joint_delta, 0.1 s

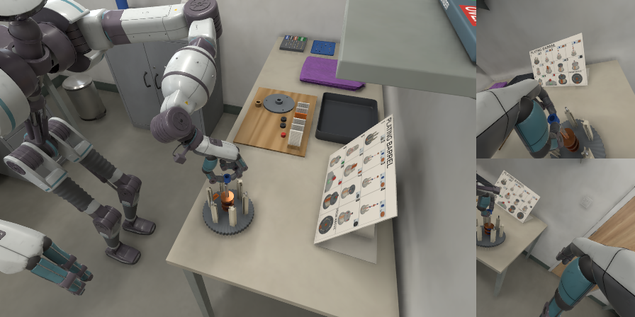R joints 26 66 36 129 72 -98 23, 515 -497 339, 0 0 -100, 100 0 0, 119, tips 21 -14 152, 30 130 154, 6 130 155. L joints 124 17 -104 105 55 -91 126, 733 -92 182, 13 -10 -99, -84 -54 -5, 7, tips 24 -38 133, 27 -75 135, 9 -56 79. Torso joints 444. Base. Camera 915 -585 844, -20 65 -73, 96 27 -2

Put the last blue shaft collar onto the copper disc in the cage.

R500499501501500500500500m500500500 L496494500498496500505493t503480490i504519489m500500500 B500500500
